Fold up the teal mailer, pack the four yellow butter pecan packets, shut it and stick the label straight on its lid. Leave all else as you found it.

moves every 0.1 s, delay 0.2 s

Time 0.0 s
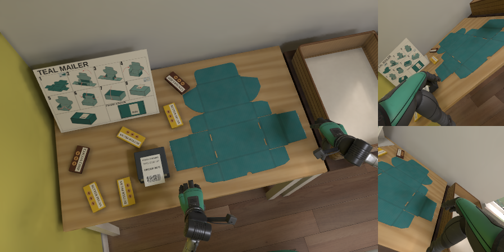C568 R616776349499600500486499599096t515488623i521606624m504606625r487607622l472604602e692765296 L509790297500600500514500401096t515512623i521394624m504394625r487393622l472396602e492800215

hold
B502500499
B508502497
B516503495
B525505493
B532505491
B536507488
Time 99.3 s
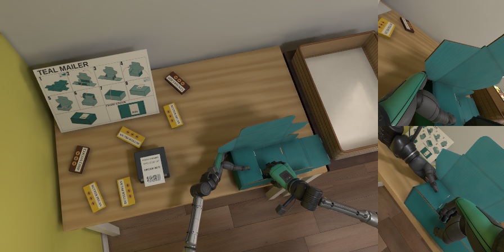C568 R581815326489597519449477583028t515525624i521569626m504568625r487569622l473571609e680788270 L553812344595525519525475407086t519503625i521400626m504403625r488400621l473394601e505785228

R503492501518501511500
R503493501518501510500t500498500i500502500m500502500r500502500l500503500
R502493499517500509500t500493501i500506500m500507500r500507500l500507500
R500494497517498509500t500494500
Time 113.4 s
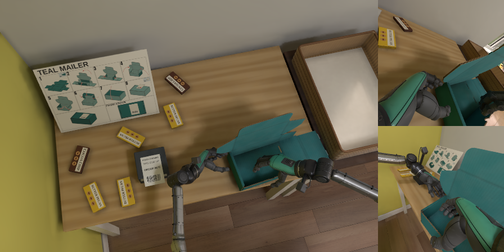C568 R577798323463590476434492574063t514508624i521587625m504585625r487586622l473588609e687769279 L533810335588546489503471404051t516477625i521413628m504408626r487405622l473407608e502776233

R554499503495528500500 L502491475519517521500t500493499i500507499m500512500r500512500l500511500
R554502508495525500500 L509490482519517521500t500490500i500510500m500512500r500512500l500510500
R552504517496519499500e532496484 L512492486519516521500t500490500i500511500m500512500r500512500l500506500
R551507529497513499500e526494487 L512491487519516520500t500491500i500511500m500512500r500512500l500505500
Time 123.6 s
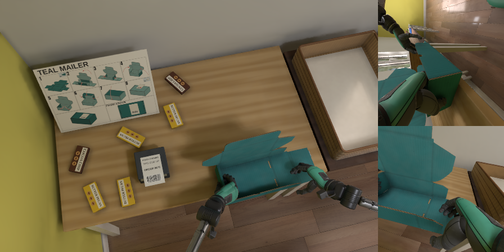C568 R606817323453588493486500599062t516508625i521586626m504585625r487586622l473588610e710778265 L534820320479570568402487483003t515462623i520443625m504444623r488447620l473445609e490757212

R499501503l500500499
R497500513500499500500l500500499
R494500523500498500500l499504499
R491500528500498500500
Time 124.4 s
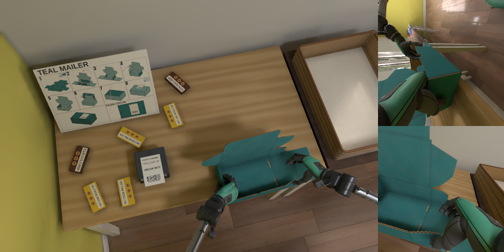C568 R603816334454588492483500598064t514506624i521586626m504585625r487586622l473585610e703777270 L534820320479570568402487483003t515461623i519442625m504444623r488446620l473445609e490757212

R495500507t501503500l499504499
hold
Rt501504500
Rl500501500
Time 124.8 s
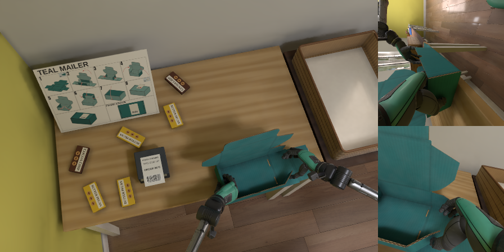C568 R600816338453588492482500598064t514506624i521586626m504585625r487586622l474585610e699777271 L534820320479570568402487483003t515461623i519442625m504444623r488446620l473445609e490757212

R494501504500499500500l499501500
R484501508500497499500t502504500
R475500509l499501499e478496511
R470500505500498500500l500502499e476497511
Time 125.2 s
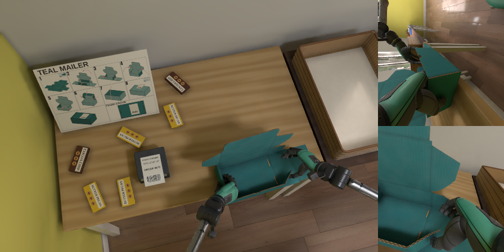C568 R598816339454588491481500598063t514508624i521586626m504585625r487586622l473586610e697777272 L534820320479570568402487483003t515461623i519442625m504444623r488446620l473445609e490758212

R470500498l500501499
R472501491l500500499
R479501490
R488501494t502501500l499505499
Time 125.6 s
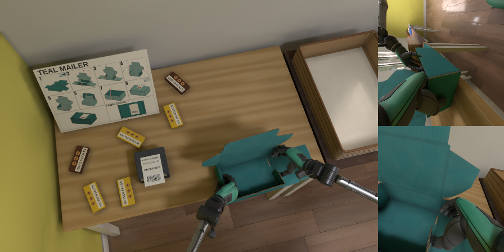C568 R587816338454588490479499598060t514510624i521586626m504585625r487586622l474583611e688776276 L534820320479570568402487483003t515461622i519442625m504444623r488446620l473445609e490758212

Rt502499500
hold
Rt502498500l500501499
Rt502497500l500500499
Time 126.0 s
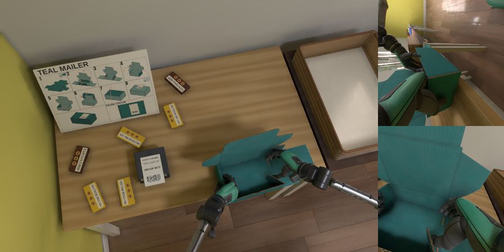C568 R584816336454588491479499598059t515511624i521586626m504585625r487586622l473588610e686777276 L534820320479570568402487483003t515461622i519442625m504444623r488446620l473445609e490758212

Rl500501499
R499501502t502497500
R498502502t502497500
Rt501497500
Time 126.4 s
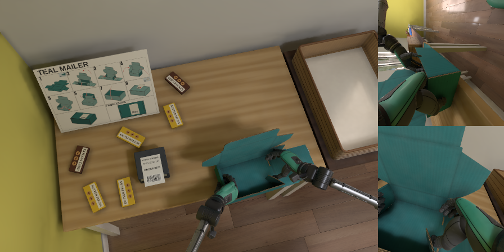C568 R584816336454588491479499598061t516509624i521586626m504585625r487586622l473588609e686777276 L534820320479570568402487483003t515461622i519442625m504444623r488446620l473445609e490758212

Rt501497500
R500501502
hold
R503501503t500498500
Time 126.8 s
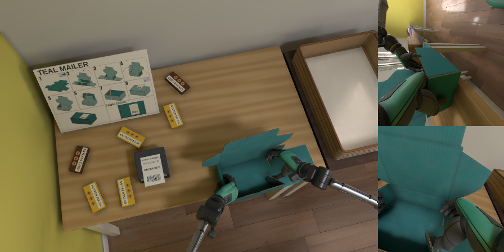C568 R584816336454588491479499598062t516508624i521586626m504585625r487586622l473588609e686777276 L534820320479570568402487483003t515461622i519442625m504444623r488446620l473445609e490758212

R521502509499498500500
R541502516499496500500t499498501
R554503521500495500500e534491493
R552503523500495500500t499501500
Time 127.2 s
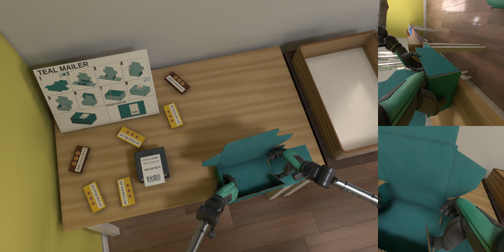C568 R591816339454588489477500597064t516506624i521586626m504585625r487586622l473588609e691776275 L534820320479570568402487483003t515461622i519442625m504444623r488446620l473445609e490758212

R541502527500493500500
R526502532499490500500t500502499
R509501539500487499500t500501500
R495501539500485499500
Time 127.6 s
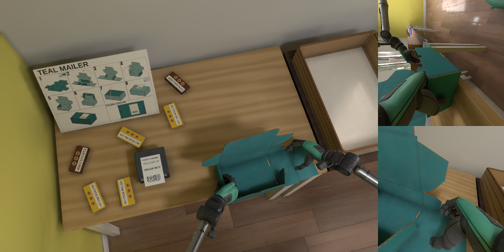C568 R608817349455588485467500594063t515508624i521586626m504585625r487586622l473588609e698773274 L534820320479570568402487483003t515461622i519442625m504444623r488446620l473445609e490758212

R481500523500485500500
R474500504500486500500
R477500490501489499500
R485499485501491499500
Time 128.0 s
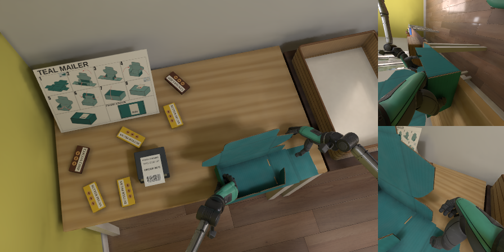C568 R602817357460588475447500585062t515508625i521586626m504585625r487586622l473588609e681771279 L534820320479570568402487483003t515461622i519442625m504444623r488446620l473445609e490757212

R495500481500494500500
R501500479
R504500477
R501499476499502500500e527501493
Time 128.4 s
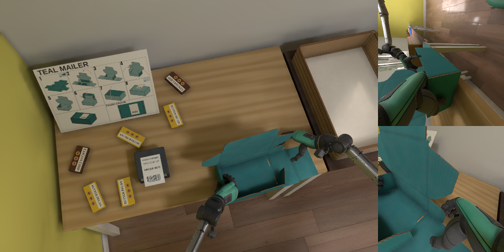C568 R600816350462588473441500581062t515508625i521586626m504585625r487586622l473588609e684773278 L534820320479570568402487483003t515461622i519442625m504444623r488446620l473445609e490757212

R496499475499505500500i500498500
R493499477500508500500 L499509500
R494500485500506500500
R497500494i500497500
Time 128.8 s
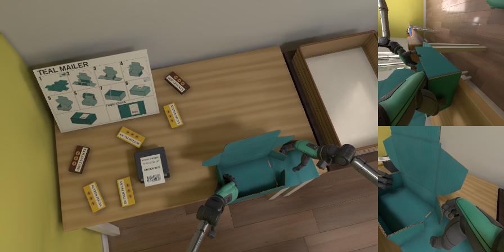C568 R600816341460588475447500585063t515508625i521587625m504585625r487586622l473588609e694773275 L534820320479570568402487483003t515461622i519442625m504444623r488446620l473445609e490758212

hold
hold
Ri501497500
R496500499500503499500
R491499496500510498500
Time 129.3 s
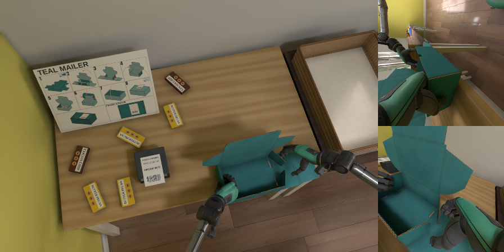C568 R599815339460588476449500586062t515508625i520586625m504585625r487586622l473588609e696773274 L534820320479570568402487484003t515461622i519442625m504444623r488446620l473445609e490758212

R487498493500516498500
R485498493501518498500
R484497493501518498500
R484497493501518498500
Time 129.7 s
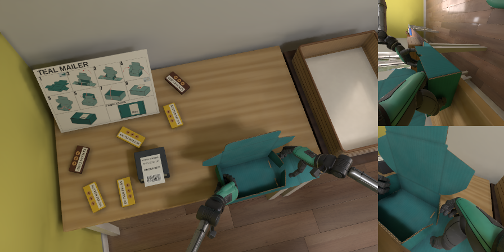C568 R596815337459589482462501593061t515508625i521584625m504585625r487586622l473588609e695773275 L534820320479570568402487484003t515461622i519442625m504444623r488446620l473445609e490758212

R487498494501515498500i501501500e490500503
R492499497
Ri501501500
Ri501501500
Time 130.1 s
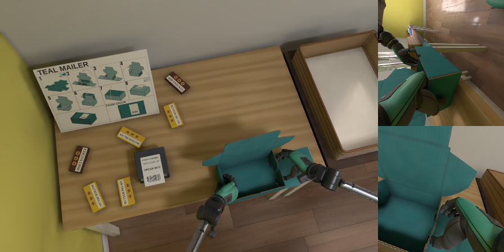C568 R591814335458591493484500599061t515508625i521584625m504585625r487586622l473588609e692773276 L534820320479570568402487484003t515461622i519442625m504444623r488446620l473445609e490758212

Ri501502500
R499501501 L500507500498500501500
R504501496499502503500 L504496499497502507500
R509502491498504505500t501499499 L509482498496504512500
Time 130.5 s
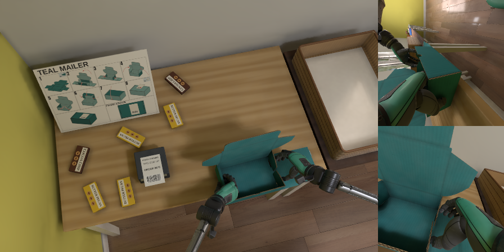C568 R591814334458591493484500599061t514509625i521585625m504585625r487586622l473588609e692773276 L534820320479570568402486484003t515461622i519442625m504444623r488446620l473445609e490758212

R512502489497505507500 L513469498496504516500
R513502489497505507500 L515462498497504517500
R512504491497503508500 L517463499497503518500
R511504495497502508500 L518465501497502518500
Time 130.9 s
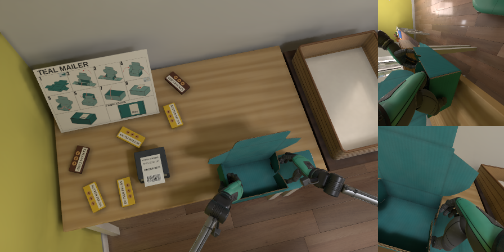C568 R595814331451587493490502599062t515509624i521586625m504585625r487586622l473588609e699776272 L538811319469569565406467490003t516461623i519442625m504444623r488447620l473445609e490759215

R510506498497501508500t501499501 L520467504497501518500
R509506501497500509500 L521469504497500518500
R509507501497499509500t502499501 L524471504497499519500
R509506502498499509500t502500500i500499500 L526471504497499519500t503465480m501508497r500501500
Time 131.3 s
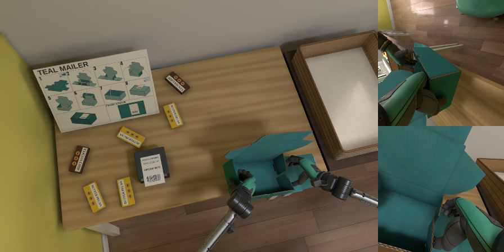C568 R599816330441580491491505600063t515508624i522586625m504585625r487586622l473588609e704779268 L544798320455563563416446494003t516461623i519442625m504444623r488447620l473445609e495766228

R509507501498500509500 L527472504497500519500
R507506501498500508500 L526475504497500517500
R505504501498500505500 L517483503499500512500
Ri500499500 L508492501
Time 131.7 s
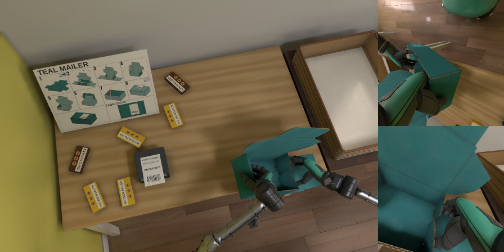C568 R602818330431572488490507599062t516508624i521586625m504585625r487586622l473588609e709780264 L555786322439552560433425498003t516461623i519442625m505444624r488447620l473445609e506769246

R499500500500500501500 Lr501502499
hold
hold
R500500499t500501501i500500501
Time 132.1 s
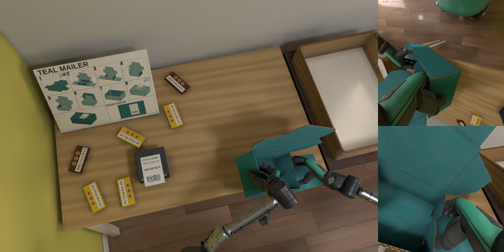C568 R602818331430571488490507599062t516508624i521585625m504585625r487586622l473588609e709780264 L555785322438551560435424497003t516461623i519442625m505444624r488447620l473445609e509769250

R511496497501500499500t500506500i500494500m500495500r500495500l500494500
R531490495504501498500t500505500i500495500
R541491490511503497500i500496500m500495500r500495500
R534499482519506495500t500506500i500497500r500497500
